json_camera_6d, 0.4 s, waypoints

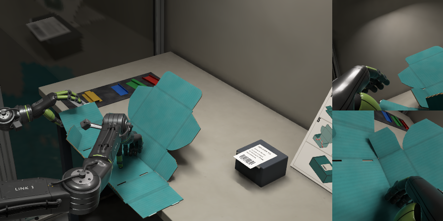R -137 155 1598, -1 86 51, 24 -49 84, 53, tips 15 13 125, 21 80 125, 4 81 125, -12 81 122, -28 83 109. L -325 7 1706, 84 34 42, -43 89 13, 80, tips 15 3 124, 22 -92 126, 4 -92 125, -13 -93 122, -28 -94 108. Base. Camera 960, 1 -86 -50
{"right": {"position": [-0.137, 0.155, 1.598], "rotation": [-0.971, -0.131, 0.200, 0.239, -0.493, 0.837], "gripper": 0.053, "thumb": [0.015, 0.013, 0.125], "index": [0.021, 0.080, 0.125], "middle": [0.004, 0.081, 0.125], "ring": [-0.012, 0.081, 0.122], "little": [-0.028, 0.083, 0.109]}, "left": {"position": [-0.325, 0.007, 1.706], "rotation": [0.332, 0.288, -0.898, -0.428, 0.895, 0.129], "gripper": 0.080, "thumb": [0.015, 0.003, 0.124], "index": [0.022, -0.092, 0.126], "middle": [0.004, -0.092, 0.125], "ring": [-0.013, -0.093, 0.122], "little": [-0.028, -0.094, 0.108]}, "base": [0.000, 0.000, 0.000]}

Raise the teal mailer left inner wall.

{"right": {"position": [-0.138, 0.169, 1.603], "rotation": [-0.971, -0.135, 0.198, 0.239, -0.483, 0.842], "gripper": 0.038, "thumb": [0.016, 0.017, 0.124], "index": [0.021, 0.080, 0.125], "middle": [0.004, 0.080, 0.126], "ring": [-0.012, 0.081, 0.122], "little": [-0.028, 0.083, 0.109]}, "left": {"position": [-0.314, -0.005, 1.697], "rotation": [0.239, 0.278, -0.930, -0.493, 0.860, 0.130], "gripper": 0.089, "thumb": [0.015, 0.006, 0.125], "index": [0.021, -0.098, 0.126], "middle": [0.004, -0.098, 0.125], "ring": [-0.013, -0.098, 0.122], "little": [-0.028, -0.099, 0.105]}, "base": [0.000, 0.000, 0.000]}
